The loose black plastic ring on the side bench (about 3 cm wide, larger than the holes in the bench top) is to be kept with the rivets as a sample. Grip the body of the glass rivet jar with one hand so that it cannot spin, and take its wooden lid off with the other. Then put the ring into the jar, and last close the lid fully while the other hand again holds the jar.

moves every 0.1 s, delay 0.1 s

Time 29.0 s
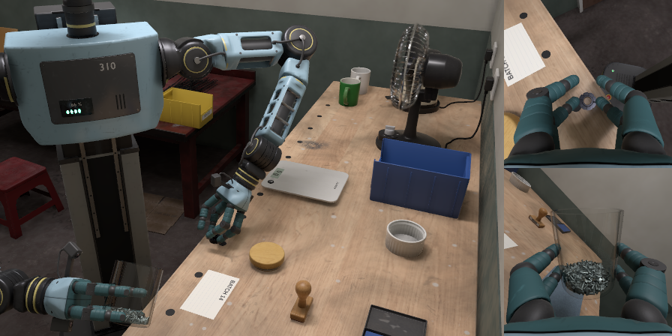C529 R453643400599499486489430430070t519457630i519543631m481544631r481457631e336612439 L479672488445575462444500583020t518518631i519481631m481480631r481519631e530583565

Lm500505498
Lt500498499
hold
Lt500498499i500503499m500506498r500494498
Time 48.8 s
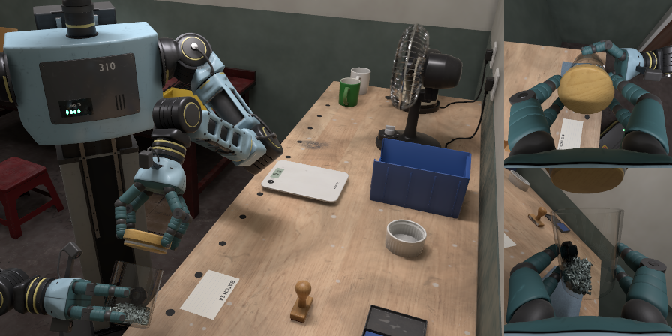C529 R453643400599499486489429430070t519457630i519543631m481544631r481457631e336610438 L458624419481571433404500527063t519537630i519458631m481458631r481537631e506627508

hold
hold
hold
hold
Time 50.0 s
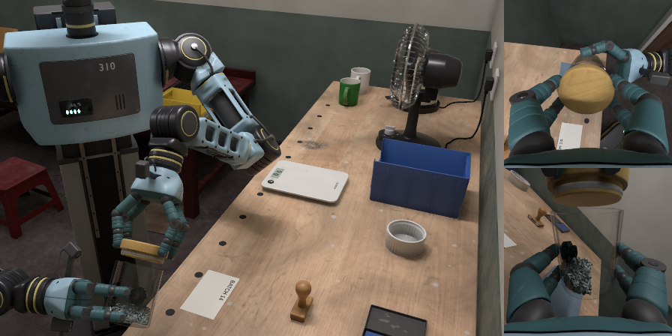C529 R453643400599499486489429430070t519457630i519543631m481544631r481457631e336610438 L457627415481571433404500527063t519537630i519458631m481458631r481537631e505627507

L498505496i501557476m501557475r501447474
L499503498i501557476m501557475r501447474
Li501557476m501557475r501447474
L500500501i501557476m501557475r501447474
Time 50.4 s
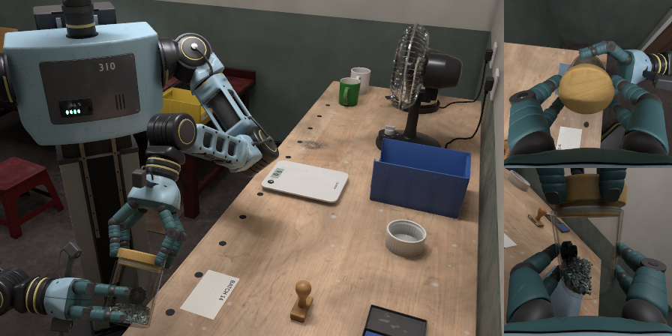C529 R453643400599499486489429430070t519457630i519543631m481544631r481457631e336610438 L456629413481571433404500527063t519537630i519458631m481458631r481537631e503628506

Li502557476m501557475r501447474
Li502557476m502557475r501447474
Li502557476m502557475r502447474
Li502557476m502557475r502447474
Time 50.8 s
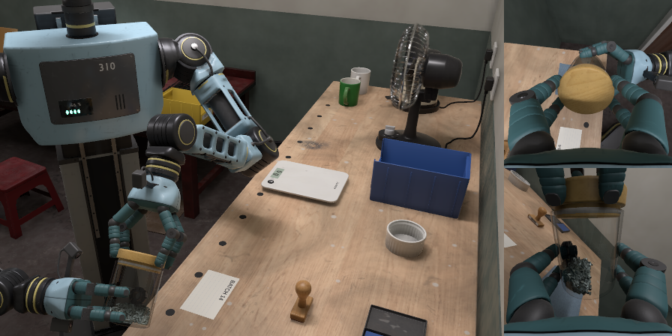C529 R453643400599499486489429430070t519457630i519543631m481544631r481457631e336610438 L456629413481571433404500527063t519537630i519458631m481458631r481537631e503628506

Li502557476m502557475r502447474
L499501499i502557476m502557475r502447474
L499504496i502557476m502557475r502447474
L498506494i502557476m502557475r502447474
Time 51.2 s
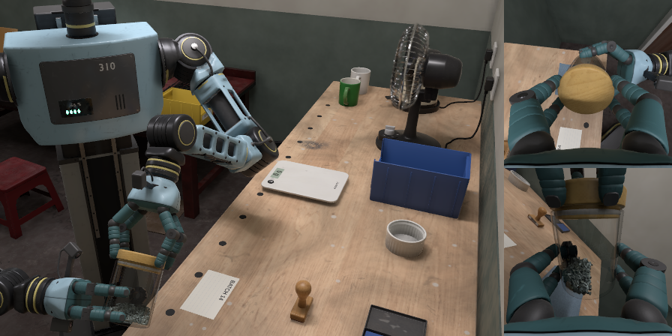C529 R453643400599499485489429430070t519457630i519543631m481544631r481457631e336610438 L456630413481571433404500527063t519537630i519458631m481458631r481537631e503628506

L498508494i502557476m502557475r502447474
L497508493t499464489i502557477m502557476r502447475
L497509493i502557476m502557476r502447474
L498508494t499463487i500557477r500447475
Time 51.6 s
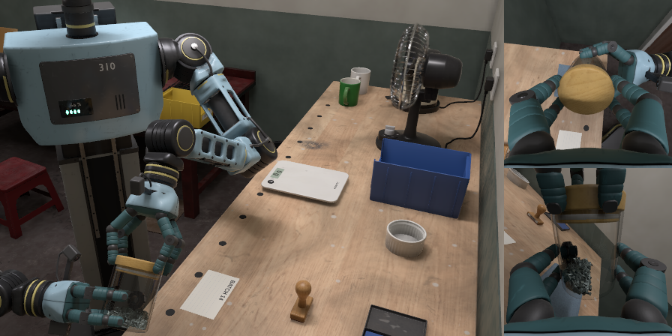C529 R452645398599500484489430430070t518457630i519544631m481544631r481457631e336610438 L456631411481571432404500527063t519537630i519458631m481458631r481537631e503628506

hold
L500504498
L501500502
L502496505
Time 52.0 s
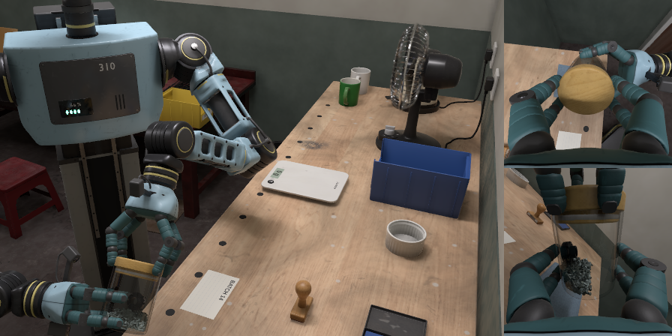C529 R452645398599500484489430430070t518457630i519544631m481544631r481457631e336610438 L456632411481571433404500528063t519537630i519458631m481458631r481537631e502628506

L502494507
L502494506
L501496504
hold
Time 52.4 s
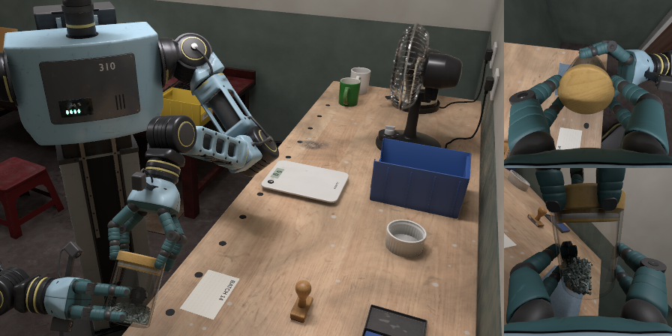C529 R453643400599499485489429430070t519457630i519543631m481544631r481457631e336610438 L456630413481571433404500527063t519537630i519458631m481458631r481537631e503628506

L500498502
hold
hold
hold
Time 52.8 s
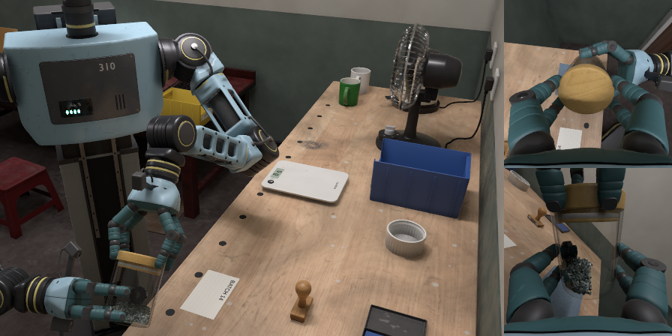C529 R453643400599499485489429430070t519457630i519543631m481544631r481457631e336610438 L456630413481571433404500527063t519537630i519458631m481458631r481537631e504627506

hold
L500499501
hold
L500499502
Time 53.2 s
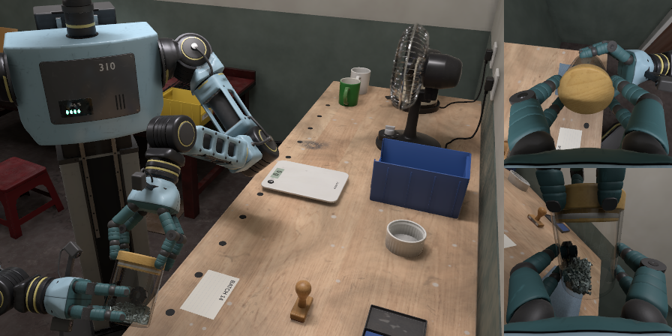C529 R453643400599499485489429430070t519457630i519544631m481544631r481457631e336610438 L456630413481571433404500527063t519537630i519458631m481458631r481537631e503627506

hold
Lt500465489i500555479m500555479r500449477
Lt500482497i500529496m500529496r500473494
Lt500501500i500499500m500499500r500501500
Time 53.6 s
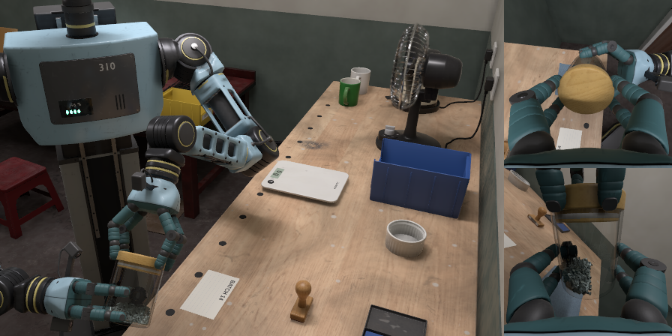C529 R453643400599499485489429430070t519457630i519544631m481544631r481457631e336610438 L456630413481571433404500527063t519537630i519458631m481458631r481537631e503627506

Lt499502500i500498500m500498500r500502500
Lt499504500i500496500m500496500r500504500
Lt500513500i500489500m500489500r500513500
Lt500516500i500486500m500486500r500516500
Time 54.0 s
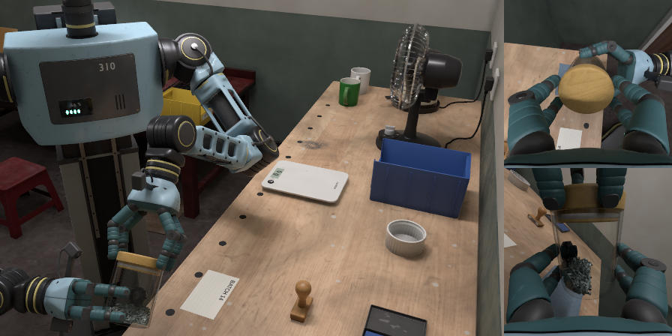C529 R453643400599499485489429430070t519457630i519543631m481544631r481457631e336610438 L456630413481571432404500527070t519541630i519454631m481454631r481540631e503627506

Lt500511501i500492500m500492500r500512500
Lt500504501i500500499m500500499r500505500
Lt500499501i500504500m500504500
Lt500498500r500499500
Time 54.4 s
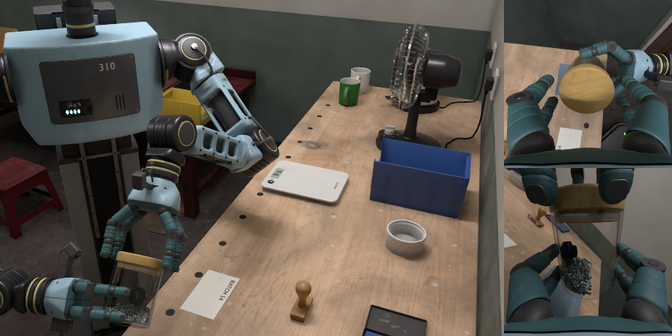C529 R453643400599499485489429430070t519457630i519543631m481544631r481457631e336610438 L456630413481571432404500527091t519554631i519446631m481446631r481553631e504627506

hold
hold
R500499502501500499500
R500500503503500499500
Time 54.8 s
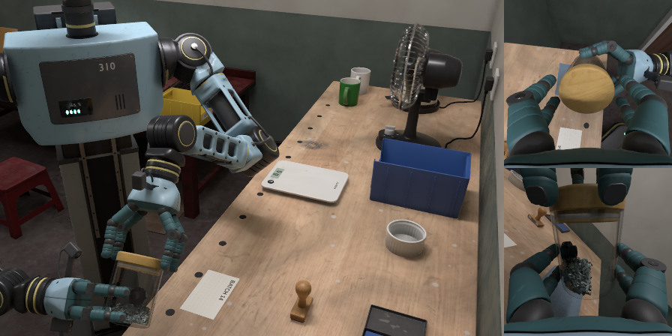C529 R453643400599499486489429430070t519457630i519543631m481544631r481457631e336610438 L456630413481571433404500527087t519552631i519448631m481448631r481552631e504627506

R501501504506499498500 L500499501
R501502505510499497500 L500500500
R502503507514500496500 L499500499
R502504508518500495500 L499501499
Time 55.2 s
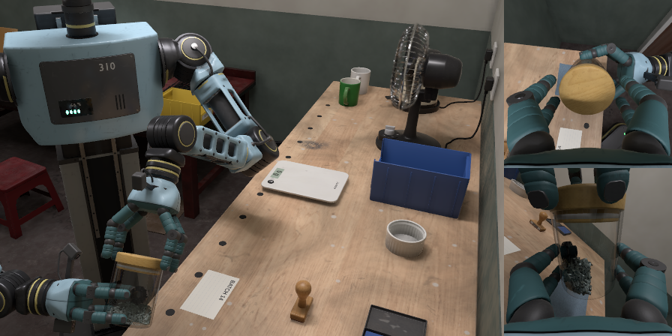C529 R453644401599497486487436424070t519457630i519543631m481544631r481457631e337611438 L456630413481571433404500527087t519552631i519448631m481448631r481552631e504627506

R502504510519500494500 L499501499499500500500
R502503510519500494500 L499502499
R503503510519500494500 L499502499
R503503510520500494500 L500502499
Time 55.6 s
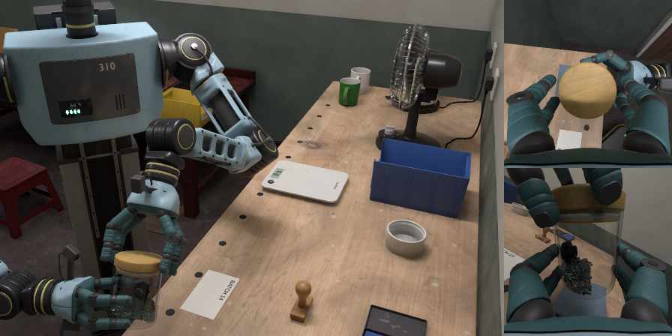C529 R454646403599494485484457411070t519457630i519544631m481544631r481457631e337613439 L456631412481571432404500527087t519552631i519448631m481448631r481552631e503628506

R503502511520500494500 L500502498
R503501511520500494500 L499502498
R502500511518500494500 L499501499
R502500509516500495500 L499501499
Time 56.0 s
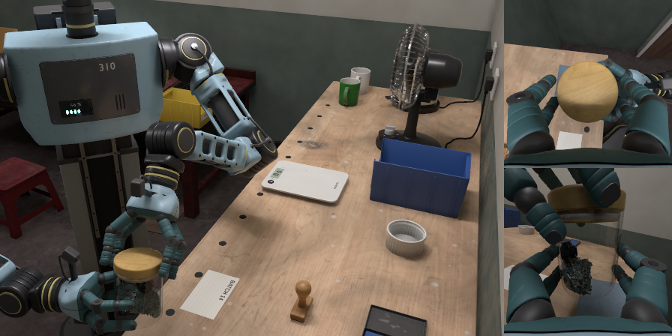C529 R455648407598491483482483403070t519457630i519544631m481544631r481457631e338615440 L456632411481571432404500527087t519552631i519448631m481448631r481552631e503628506

R502500508513500496500
R502500506509500497500
R501499504505499498500
hold
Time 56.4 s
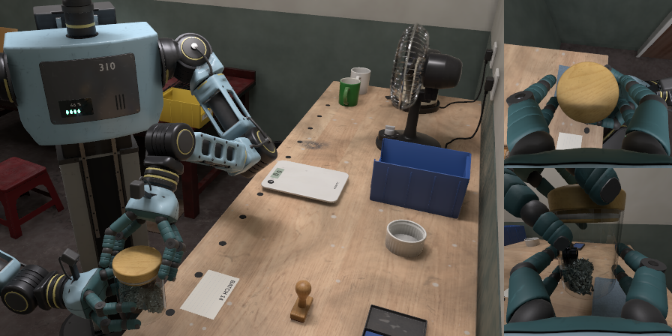C529 R455648409598489481481499402070t519457630i519544631m481544631r481457631e338617441 L456632410481571432404500527087t519552631i519448631m481448631r481552631e502628506

hold
L500500501
hold
hold
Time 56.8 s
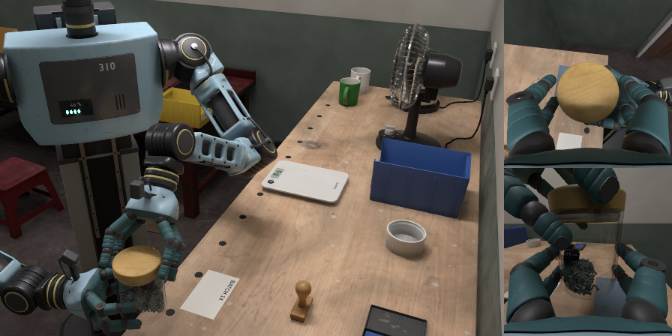C529 R455648409598489482482500402070t519457630i519544631m481544631r481457631e338616440 L456632410481571432404500527087t519552631i519448631m481448631r481552631e502628506

hold
hold
hold
hold
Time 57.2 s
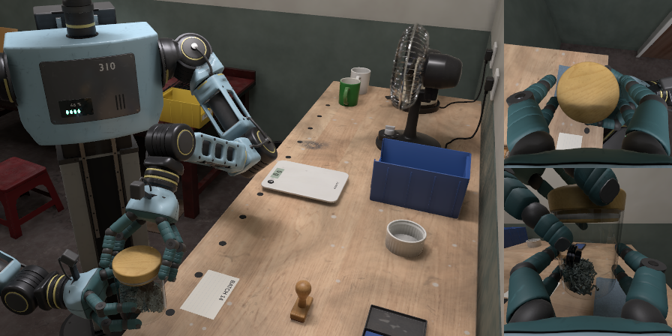C529 R455648409598489482482500402070t519457630i519544631m481544631r481457631e338616440 L456632410481571432404500527087t519552631i519448631m481448631r481552631e502628506

Lt500495500i500505500m500505500r500496500
hold
Lt500495500i500505500r500495500
Lt500495500i500505500m500505500r500495500
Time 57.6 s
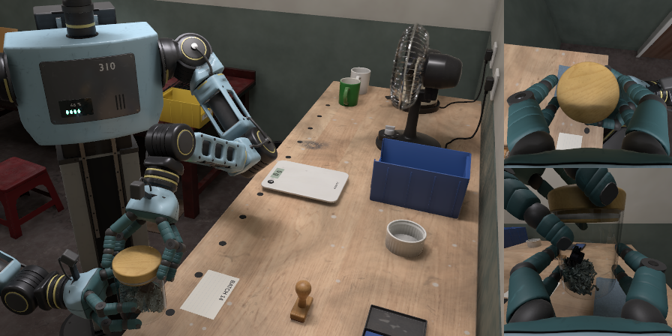C529 R455648409598489482482500402070t519457630i519544631m481544631r481457631e338616440 L456632410481571432404500527080t519548631i519451631m481451631r481550631e502628506

Lt500495500i500505500m500505500r500495500
Lt500495500i500505500r500495500
Lt499500500i500505500m500505500r500495500
Lt500501500i500499500m500500499r500495500
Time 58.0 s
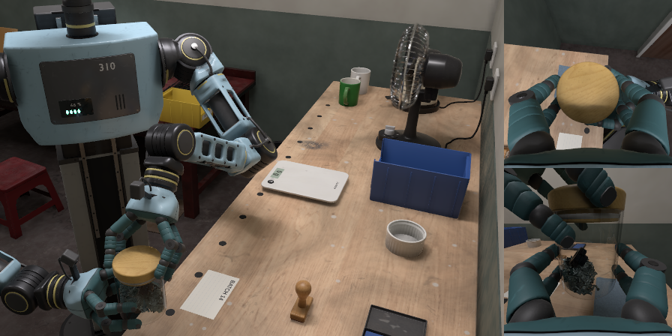C529 R455648409598489482482500402070t519457630i519544631m481544631r481457631e338616440 L456632410481571432404500527072t519544631i519455631m481455631r481545631e502628506

Lt500494500i500509500m500508500r500492500
Lt500477497i500532495m500531495r500469495
Lt500464492i500552484m500551484r500449484
Lt500460489i500557477m500558477r500443477
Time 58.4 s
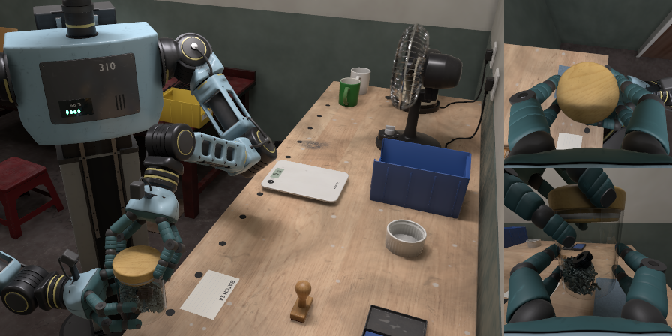C529 R455648409598489482482499402070t519457630i519544631m481544631r481457631e338616440 L456632410481571432404500527067t519541631i519458631m481457631r481542631e502628506

Lt500462489
L500499501499500501500m500557476
R500498502501500499500
hold
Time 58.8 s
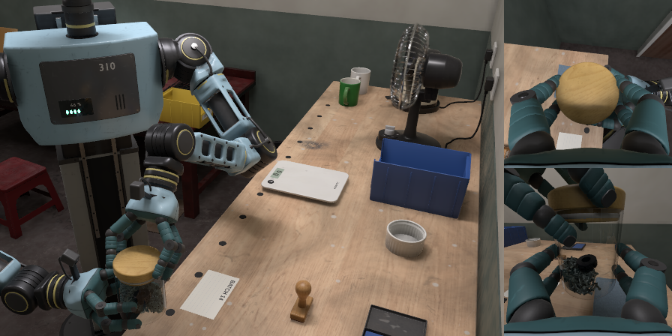C529 R455648409598489482482499402070t518457630i519544631m481544631r481457631e338616440 L456632410481571432404500527065t519540630i519459631m481458631r481541631e502628505

R500498502502500499500
hold
hold
hold
